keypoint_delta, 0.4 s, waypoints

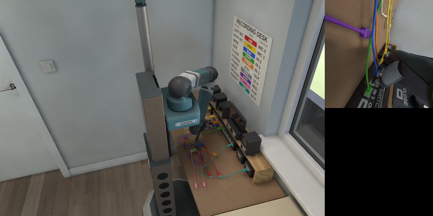R 256 1173 1304, 85 49 21, -23 -1 97, 7, tips 15 30 124, 16 60 126, 7 45 63. Base. Camera 1219, -5 60 80, 100 9 0

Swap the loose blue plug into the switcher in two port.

R509502502498500505502500491t502519494i503482493m500500500 B500500499
